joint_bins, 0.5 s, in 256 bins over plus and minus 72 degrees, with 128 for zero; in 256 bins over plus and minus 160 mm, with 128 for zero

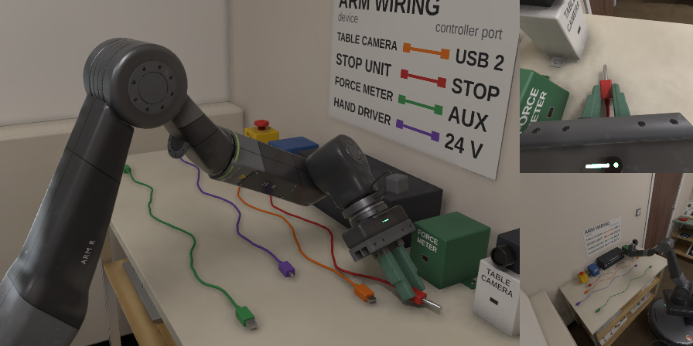R joints 28 39 77 -48 68 106, 464 -444 26, -28 -63 -72, -91 40 0, 17. Torso joints 185. Base. Camera -271 -520 473, 86 38 -35, 41 -91 0

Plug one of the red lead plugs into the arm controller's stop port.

115 117 140 125 117 119 1 128 128 128 128
